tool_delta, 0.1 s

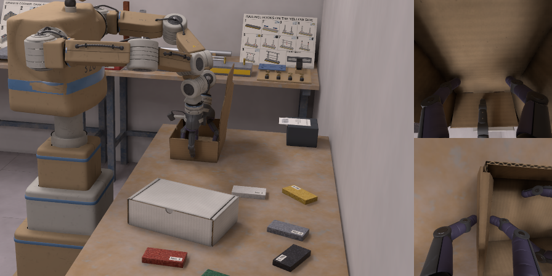R -19 754 1958, 2 99 13, 14 -13 98, 19, tips 0 -17 144, 0 18 145. L -3 768 2047, -7 88 -46, 99 0 -14, 86, tips 0 51 146, 0 -51 146. Base. Camera 786, 1 34 94, 100 -3 0

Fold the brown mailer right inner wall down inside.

R498499499498499500485t500510497i500484494 L506499508500502500485t500498500i500506502 B500500500
